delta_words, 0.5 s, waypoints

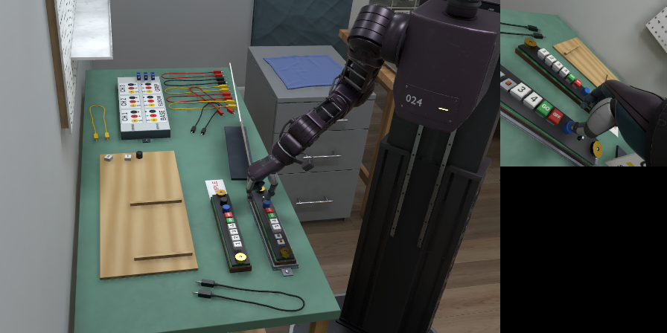R 86 830 1146, 0 100 -1, -98 0 -22, 17, tips 12 18 104, 13 60 105, 5 36 62, -8 34 55, -18 32 49. Base. Camera 896, 4 54 84, 100 -7 0

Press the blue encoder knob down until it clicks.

R left 1 down 15 tipaway 0t500500500i500500500m500500500r500500500l500501501 B500500500
